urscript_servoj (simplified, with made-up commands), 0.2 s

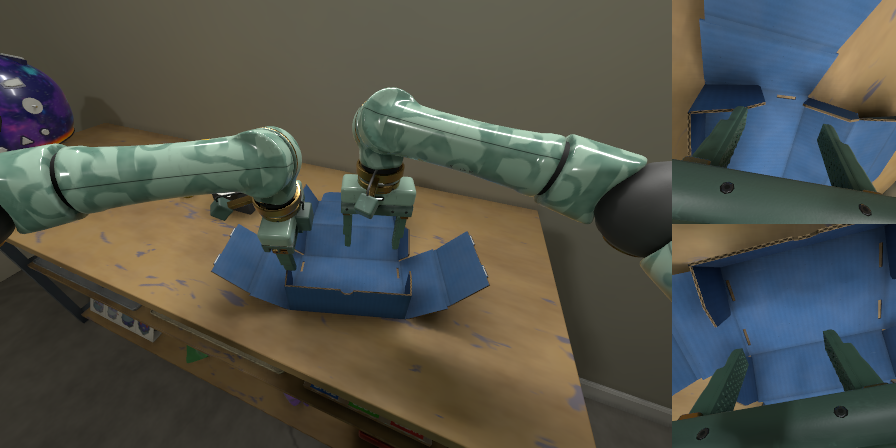R joints 105 17 -86 80 130 -117 107, 569 -64 112, -1 0 -100, 9 100 0, 74. L joints 108 26 -93 98 108 -97 8, 571 79 95, 27 -4 -96, 96 -9 27, 69. Torso joints 211. Base. Head 0 40. Camera 208 0 453, 77 0 -64, 0 -100 0
right: servoj([1.8380, 0.3020, -1.4966, 1.3967, 2.2642, -2.0339, 1.8636])
right: rq_move(83)
left: servoj([1.8824, 0.4548, -1.6307, 1.7182, 1.8890, -1.6925, 0.1352])
left: rq_move(94)
set_torso([0.211])
set_base([0.000, 0.000, 0.0000])
set_head([0.0006, 0.6998])

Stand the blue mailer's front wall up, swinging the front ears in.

right: servoj([1.8614, 0.2970, -1.4950, 1.1732, 2.4278, -2.1489, 1.7335])
right: rq_move(122)
left: servoj([1.8685, 0.4594, -1.6352, 1.7264, 1.8622, -1.6802, 0.1359])
left: rq_move(92)
set_head([-0.0022, 0.7002])
